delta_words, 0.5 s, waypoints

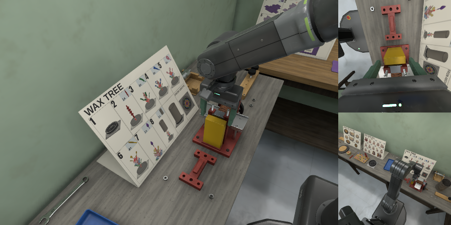R 127 469 464, 0 100 0, -84 0 54, 80. Camera 626, -3 69 72, 100 5 0

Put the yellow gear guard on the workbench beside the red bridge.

R down 30 tipaway 0
